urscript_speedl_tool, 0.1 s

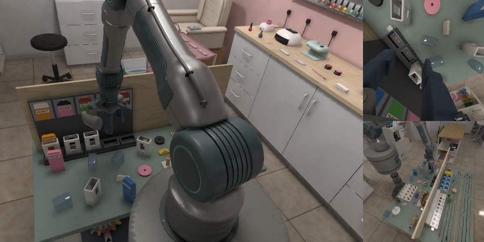R -208 702 767, -5 100 0, -42 -2 -91, 62. Base. Camera 878, 7 63 77, 99 -12 0

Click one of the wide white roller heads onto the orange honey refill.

speedl(in_tool([0.214, -0.112, 0.000, -0.08, -0.03, -0.61]), a=5)
rq_move(70)
set_base([0.000, 0.000, 0.00])
